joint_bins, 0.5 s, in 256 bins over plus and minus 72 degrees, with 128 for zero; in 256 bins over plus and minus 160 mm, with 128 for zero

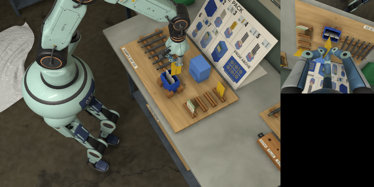R joints -22 19 103 -5 51 -99, 439 173 1017, 1 -1 -100, -56 83 -2, 0, tips 0 -9 146, 6 4 146, -6 5 146. Torso joints 286. Base. Camera 619 -594 2067, -22 47 -86, 94 34 -6

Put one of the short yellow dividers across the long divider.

125 123 137 127 124 111 0 128 128 128 128 128 128 128 128 128 128 128 128 128
